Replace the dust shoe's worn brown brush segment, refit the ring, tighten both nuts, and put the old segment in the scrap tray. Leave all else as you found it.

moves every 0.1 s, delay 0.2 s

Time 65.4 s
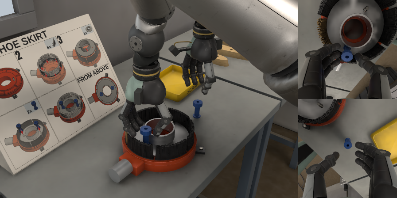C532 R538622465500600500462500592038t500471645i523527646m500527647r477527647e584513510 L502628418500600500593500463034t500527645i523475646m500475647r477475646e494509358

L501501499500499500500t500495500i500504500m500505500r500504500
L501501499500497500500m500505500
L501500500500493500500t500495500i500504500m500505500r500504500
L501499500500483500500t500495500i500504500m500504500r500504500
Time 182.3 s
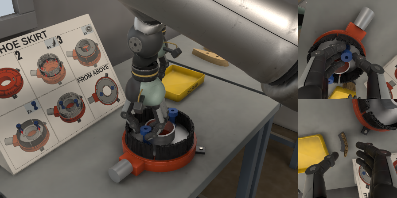C532 R505626476495600494435492424042t500469645i523528646m500530647r477529646e571524507 L502629418500600500406500534022t500519645i523487644m500479647r477487645e489516356

L502499499500553500500t500489496i500501500m500510497r500501500
L502499499500553500500t500488496r500502500e501499502
L502499499500554500500i500502500m500511497
L502499498500553500500
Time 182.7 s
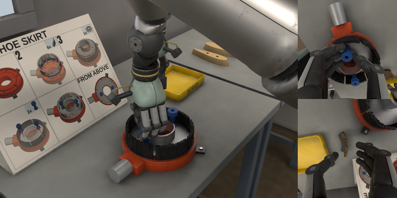C532 R505626476495600494435492424042t500469645i523528646m500530647r477529646e571524507 L502629418500600500459500591022t500519645i523486645m500479647r477486645e492512358

L502499498500553501500t500490496m500510497e499502500
L501499498500553501500t500492497i500499500m500508497r500499500
L501499498500553500500t500494498i500498501m500508498r500498501e498503500
L500499498500553500500t500496499i500497501m500507498r500497501e498503500
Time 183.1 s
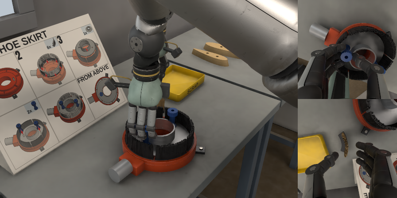C532 R505626476495600493435492424042t500469645i523528646m500530647r477529646e571524507 L502629419500600500536500593022t500518645i523487645m500478647r477487645e493511358

L500500498500552500500m500508498
L500500499500552501500e499503501
L500499499500553501500m500507498
L500499499500553500500
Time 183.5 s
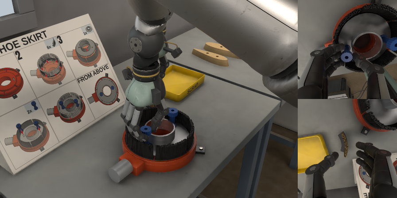C532 R505626476495600494435492424042t500469645i523528646m500530647r477529646e571524507 L502629418500600500592500539023t500520645i523485646m500479647r477485646e492511358

L500499499500550500500
L500500500500531500500t500494498
L500499500500511500500
L500499500
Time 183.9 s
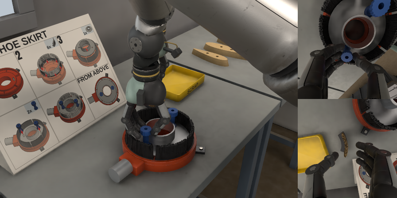C532 R505626476495600494435492424042t500469645i523528646m500530647r477529646e571524507 L502629418500600500595500468023t500520645i523485646m500479647r477485646e494510358

hold
L500499500501499501500t500495499m500505499
L500499500501494501500t500498500m500502500
L500499500500487500500t500501500m500499500
L500500500500473500500i500499500r500499500
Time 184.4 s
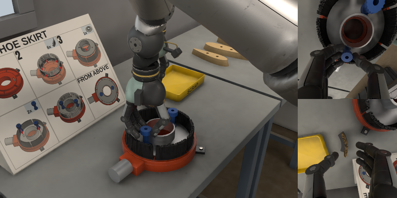C532 R505626476495600494435492424042t500469645i523528646m500530647r477529646e571524507 L502629418500600500593500464023t500520645i523485646m500479647r477485646e494509359

L500500500500460500500t500501500i500498500m500499500r500498500
L501500499500453500500i500498500m500498500r500498500
L501499499500450500500t500502499i500496500m500496500r500496500
L501499499500449500500t500506499i500493500m500495500r500493500e494510497
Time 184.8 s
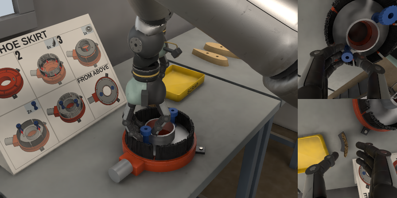C532 R505626476495600494435492424042t500469645i523528646m500530647r477529646e571524507 L502629418500600500600500502026t500522646i523484646m500478647r477484646e492512358

L501500499500448500500i500493501m500497500
L501500499500448500500t500503500m500499500r500495501
L501499499500448500500m500501500e494510497
L501499499500449500500
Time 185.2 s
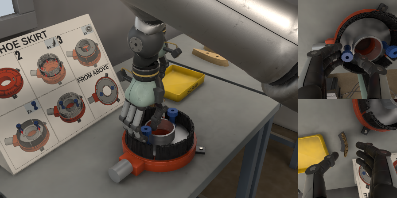C532 R505626476495600494435492424042t500469645i523528646m500530647r477529646e571524507 L502629418500600500571500570034t500526645i523478646m500474647r477478646e489516356

L501499499501449500500i500499500r500499500e496509498
L501500499500448500500
L501500499500448500500
L501500499500449500500
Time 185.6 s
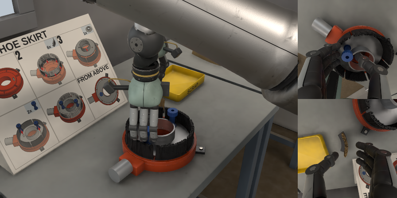C532 R505626476495600494435492424042t500469645i523528646m500530647r477529646e571524507 L502629418500600500502500600034t500527645i523476647m500475647r477476647e487520354

L501499499500449500500e496508498
L501499500500448500500
L501500500500448500500
L501500499500449500500e497509500
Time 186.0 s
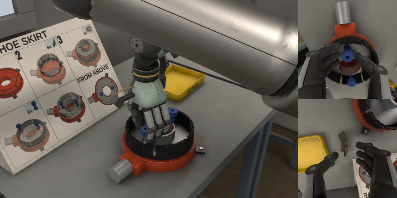C532 R505626476495600494435492424042t500469645i523528646m500530647r477529646e571524507 L502629418500600500431500573034t500527645i523475646m500475647r477475647e485524353

L500499499500449500500
L500499499500448500500
L501500499501449500500e501498500
L502500499501448500500
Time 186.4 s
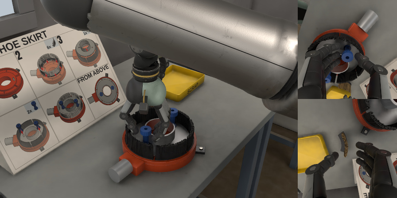C532 R505626476495600494435492424042t500469645i523528646m500530647r477529646e571524507 L502629418500600499400500503034t500527645i523475646m500475647r477475647e484528353

L502499499500448500500e499502500
L501499499500448499500e499503501
L500500500500448499500e501496502
L501500499500449500500
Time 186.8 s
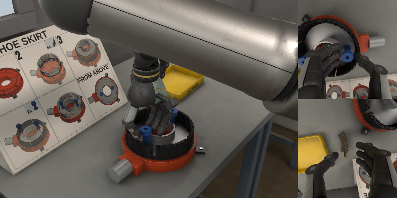C532 R505626476495600494435492424042t500469645i523528646m500530647r477529646e571524507 L502629418500600500426500433034t500527645i523475646m500475647r477475647e484529352

L502499499500449500500e499505500
L501499499501448500500e500501499
L500499499501449500500e502495501
L501500499500449500500
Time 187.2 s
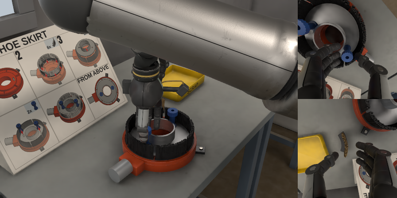C532 R505626476495600494435492424042t500469645i523528646m500530647r477529646e571524507 L502629418500600499495499400034t500527645i523475646m500475647r477475647e484529352

L501500500500452500500
L501499500500469500500
hold
hold
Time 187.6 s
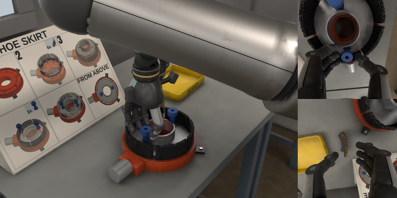C532 R505626476495600494435492424042t500469645i523528646m500530647r477529646e571524507 L502629418500600500564500424034t500527645i523475646m500475647r477475647e483529352

hold
L501499499t500496500i500503500m500504500r500503500
L500499499500501500500t500495500i500505500m500506500r500505500
L500499499500503500500t500495500m500506500
L501499499500507500500t500495500i500505500m500505500r500505500
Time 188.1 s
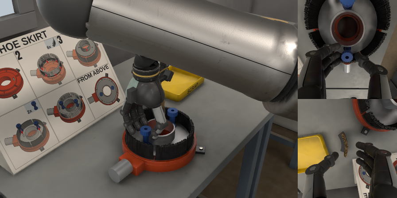C532 R505626476495600494435492424042t500469645i523528646m500530647r477529646e571524507 L502629418500600500571500430033t500526645i523476646m500475647r477476647e483530352

L501499500500517500500t500497499i500501500m500502499r500501500e502494502
L501499500500529500500t500490497i500504499m500506498r500504499
L501499500500541500500t500483493i500507497m500510496r500507497
L501499499500549500500t500480491i500509497m500512496r500509497
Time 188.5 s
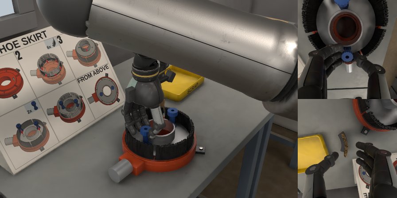C532 R505626476495600494435492424042t500469645i523528646m500530647r477529646e571524507 L502629418500600499562500421024t500522645i523481646m500480647r477481647e484529352

L501498500501552500500t500480491i500508497m500514495r500508497e504491502
L501498501501553500500t500482493i500505499m500516495r500505499
L501498502500553500500t500483494
L502498502500553500500t500485494i500500501e505490506
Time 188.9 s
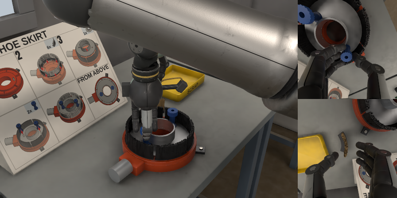C532 R505626476495600494435492424042t500469645i523528646m500530647r477529646e571524507 L502629418500600500497500400021t500518644i523489644m500479647r477489644e485526352

L502498502500553500500t500488496i500498501m500513497r500498501
L502498501500553500500t500491496i500496501m500511497r500496501
L503498501500554500500t500494498i500495502m500509498r500495502e506489507
L503499500500553500500t500496499i500495502m500508498r500495502
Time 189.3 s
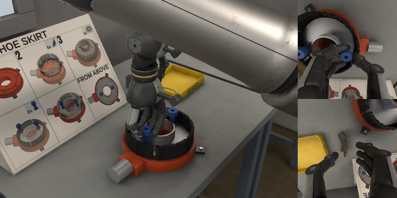C532 R505626476495600494435492424042t500469645i523528646m500530647r477529646e571524507 L501629418500600500427500431022t500518644i523490644m500478647r477491643e486521354

L503499500500553500500t500497499
L502499500500554500500r500497501e507490507
L502499499500554501500i500498500
L502499499500553501500t500495498i500499500
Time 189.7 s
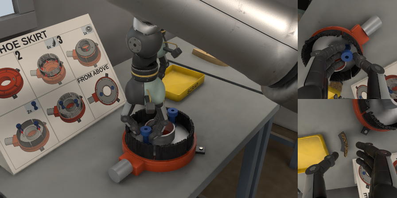C532 R505626476495600494435492424042t500469645i523528646m500530647r477529646e571524507 L502629418501600499400501504023t500520645i523485646m500479647r477486646e489517355

L501499499500554500500t500494498e506491506
L501499499500553500500t500491497i500501500m500508498r500501500
L501499499500553500500t500489496i500502499m500509497r500503499e501499502
L501499499500553500500i500503499
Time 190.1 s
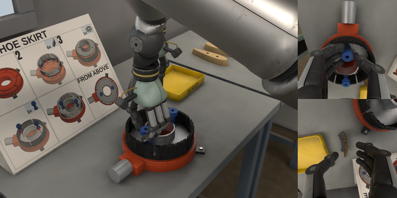C532 R505626476495600494435492424042t500469645i523528646m500530647r477529646e571524507 L502629418500600499433501575023t500521645i523484646m500480647r477484646e492512358

L501499499500553500500m500510497e501499501
L501499499500553501500e498503500
L501499499500553501500t500491497
L500499499500553500500e499501499
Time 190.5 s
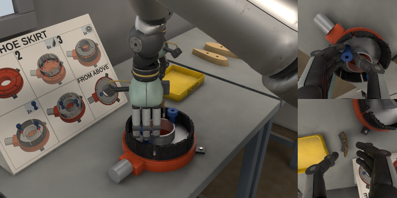C532 R505626476495600494435492424042t500469645i523528646m500530647r477529646e571524507 L502629418500600499517501599022t500520645i523486645m500479647r477487645e492512358

L500499499500553500500t500492498i500499500e498503498
L500499499500553500500m500510497r500499500
L500499499500553500500t500493498e498502499
L500499499500553500500m500509498
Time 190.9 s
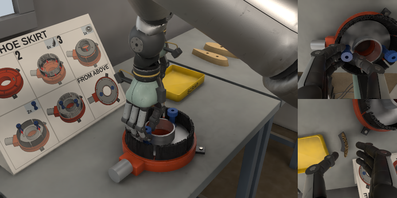C532 R505626476495600493435492424042t500469645i523528646m500530647r477529646e571524507 L502629418499600499576501565022t500520645i523487645m500479647r477487645e492512358

L500499500500553500500t500494498m500508498
L500499500500549500500i500499501
L500499500500532500500r500499500
hold
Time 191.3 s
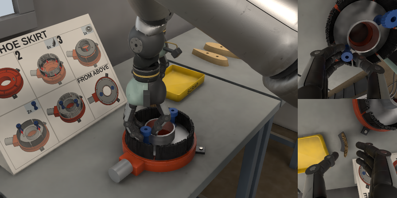C532 R505626476495600494435492424042t500469645i523528646m500530647r477529646e571524507 L502629418500600499600500491023t500520645i523486645m500480647r477486645e493511358

hold
L500499500501500500500
hold
hold
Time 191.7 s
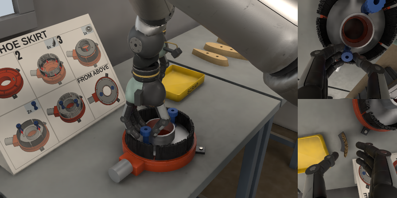C532 R505626476495600494435492424042t500469645i523528646m500530647r477529646e571524507 L502629418500600499593500464023t500520645i523485646m500480647r477485645e494509359

L501499501500494500500t500495498m500506498
L501499501500486500500t500498499m500502499
L500499500500472500500t500501500m500499500
L500499500500459500500i500499500r500499500
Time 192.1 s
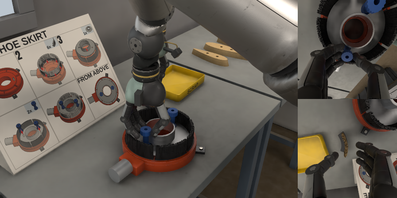C532 R505626476495600494435492424042t500469645i523528646m500530647r477529646e571524507 L502629418500600500594500466023t500520645i523485646m500480647r477485645e494510359

L501499500500452500500t500501500i500498500m500499500r500498500
L501500499500448500500m500498500e494510498
L501500499500447500500t500503500i500496500m500496500r500496500
L501499499500448500500t500505500i500493501m500495500r500494501
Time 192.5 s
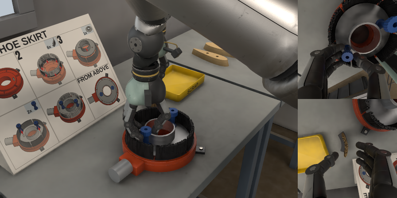C532 R505626476495600494435492424042t500469645i523528646m500530647r477529646e571524507 L502629418500600500598500520026t500523645i523484646m500479647r477484645e491513357

L501499499500447500500i500493501m500497500r500493501
L501500499500446500500m500499499e495510499
L501500499500447500500t500501500i500497500
L501499499500448500500
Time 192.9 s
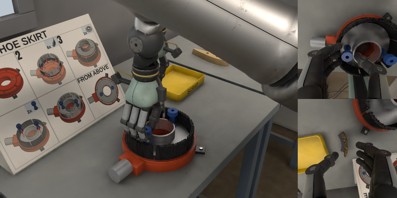C532 R505626476495600494435492424042t500469645i523528646m500530647r477529646e571524507 L502629418500600499554500584034t500526645i523478647m500474648r477479646e488518355

L501500499500447500500i500498500r500499501
L500500499500447500500e497509500
L501500499500447500500r500499500
L501499499500447500500
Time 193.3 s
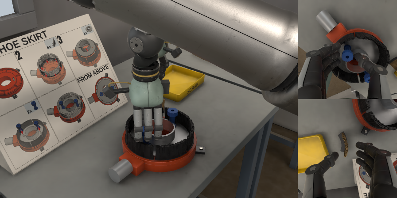C532 R505626476495600494435492424042t500469645i523528646m500530647r477529646e571524507 L502629418500600499478501598035t500527645i523476647m500475647r477476646e486522354

L501499500500448500500
L501500499500447500500e497509500
L501500499500447500500
L501500499500447500500
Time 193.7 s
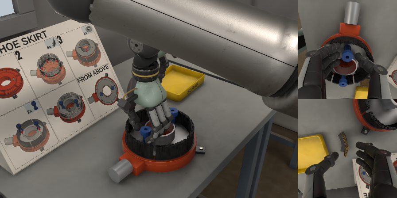C532 R505626476495600494435492424042t500469645i523528646m500530647r477529646e571524507 L502629418500600499415501553035t500527645i523475647m500475647r477475646e485526353

L501499499500447500500e499503500
L501499499500447500500e502496503
L501500499500447500500t500501500
L501500499500447500500e498506499
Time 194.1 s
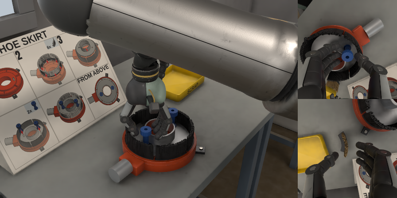C532 R505626476495600494435492424042t500469645i523528646m500530647r477529646e571524507 L502629418500600499406500467033t500526645i523475647m500475647r477475646e484528353

L500500499500447500500e501498501
L501500499500447500500t500501500e501496501
L502500499500447500500
L501500499501448500500e498506498
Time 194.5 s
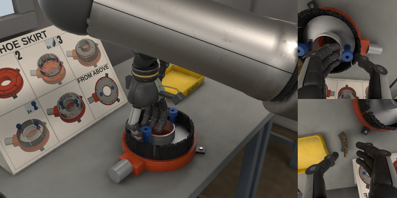C532 R505626476495600494435492424042t500469645i523528646m500530647r477529646e571524507 L502629418500600499449500414034t500526645i523475647m500475647r477475646e484528352

L500500499501447500500e501497500
L501499499500451500500t500501500
L502499500500469500500
hold
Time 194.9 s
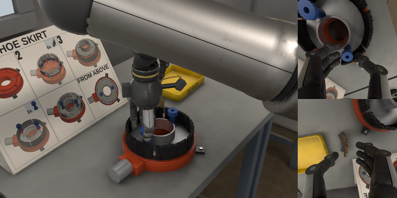C532 R505626476495600494435492424042t500469645i523528646m500530647r477529646e571524507 L502629418500600500526500403034t500527645i523475647m500475647r477475646e484528352

hold
L500499499501500500500
hold
L501499499500500500500
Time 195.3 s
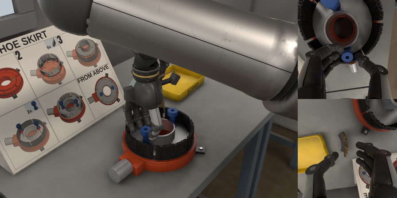C532 R505626476495600494435492424042t500469645i523528646m500530647r477529646e571524507 L502629418500600499551500414035t500527645i523475647m500475647r477475646e483529352

Lt500498500i500502500m500502500r500501500
L501498500t500495500i500505500m500505500r500504500
L501498500500501500500
L501498500500503500500t500495500i500505500m500505500r500504500
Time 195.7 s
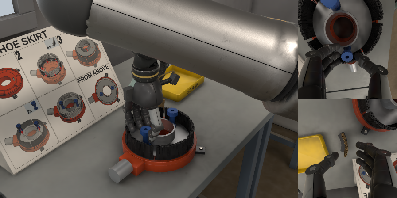C532 R505626476495600494435492424042t500469645i523528646m500530647r477529646e571524507 L502629418500600500551500414034t500527645i523475647m500475647r477475646e483529352

L501499499500507500500t500495500i500504500m500504500r500504500
L501499499500517500500t500493498i500503499m500503499r500503499e502495502
L501499499500529500500t500480491i500510496m500511496r500509497
L501499500500541501500t500469484i500516494m500518493r500515494
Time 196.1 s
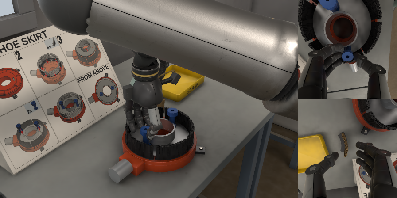C532 R505626476495600494435492424042t500469645i523528646m500530647r477529646e571524507 L502629418500600500547500412025t500522645i523481647m500480647r477480646e484529352

L501499500501549501500t500472485i500513495e504491503
L500498501501552500500t500474487i500508497m500521493r500509497
L501498503500553500500t500480491i500502500m500520494r500502501
L502498503500554500500t500485494i500498502m500517495r500497502e505491506
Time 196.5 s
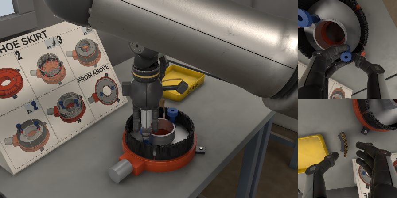C532 R505626475495600494435492424042t500469645i523528646m500530647r477529646e571524507 L502629417500600500492500400021t500516643i523494642m500478647r477492642e485525352

L503498503500554500500t500489496i500495503m500515496r500495503
L503498502500554501500t500492498i500493503m500512497r500493503
L503498502500553501500t500495498i500493502m500510497r500493502e505490507
L503499501500553500500t500497499i500494502m500508498r500494502
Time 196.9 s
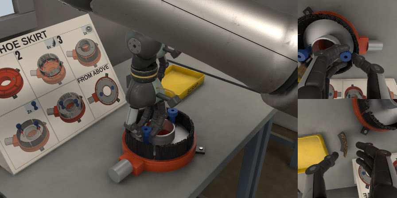C532 R505626476495600494435492424042t500469645i523528646m500530647r477529646e571524507 L501629418500600500417500445021t500517644i523493643m500478647r477492643e487521353

L503499501500553500500t500498499i500495501m500507498r500495501e506490506
L502499500500554500500m500507498
L502499500500553501500t500494498i500499500m500508498r500499500
L502499500500554501500t500489496i500502499m500509497r500502499e507490507
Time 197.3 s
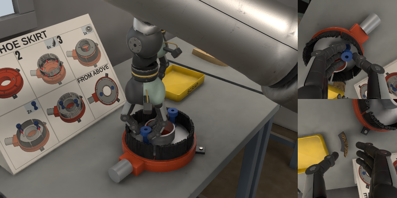C532 R505626476495600494435492424042t500469645i523528646m500530647r477529646e571524507 L502629418500600500401500511023t500520645i523487645m500479647r477485645e489517355

L502499500500553500500t500485495i500504499m500511497r500505499
L502499499500554500500i500504499m500512497
L502499499500553500500t500486495i500504499m500513496e501499501
L502499498500553500500t500489496i500501500m500511497r500501500
